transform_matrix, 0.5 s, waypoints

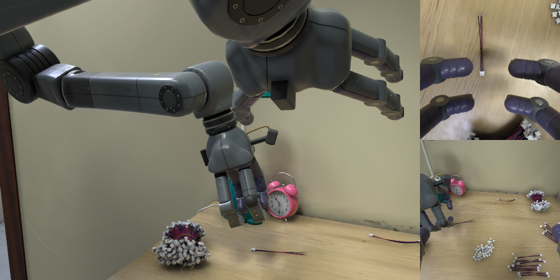R 612 -361 327, 65 64 -41, 73 -68 10, 151, tips 22 -87 176, 22 87 176, -22 87 176, -22 -87 176. L 643 -129 75, 30 -15 -94, -50 -87 -2, 34, tips 22 27 156, 22 -26 156, -22 -26 156, -22 26 156. Camera 337 -785 373, 31 93 -20, 95 -32 -1
right matrix: 0.214 0.731 0.649 0.612 0.362 -0.676 0.642 -0.361 0.907 0.098 -0.409 0.327; gripper: 0.151; thumb: 0.022 -0.087 0.176; index: 0.022 0.087 0.176; middle: -0.022 0.087 0.176; ring: -0.022 -0.087 0.176
left matrix: 0.812 -0.501 0.300 0.643 -0.480 -0.865 -0.147 -0.129 0.333 -0.025 -0.943 0.075; gripper: 0.034; thumb: 0.022 0.027 0.156; index: 0.022 -0.026 0.156; middle: -0.022 -0.026 0.156; ring: -0.022 0.026 0.156

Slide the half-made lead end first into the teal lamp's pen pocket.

right matrix: 0.213 0.731 0.648 0.612 0.362 -0.675 0.643 -0.361 0.908 0.097 -0.408 0.327
left matrix: 0.883 -0.467 0.040 0.644 -0.466 -0.884 -0.018 -0.114 0.044 -0.003 -0.999 0.027; thumb: 0.022 0.026 0.156; index: 0.022 -0.027 0.156; middle: -0.022 -0.027 0.156
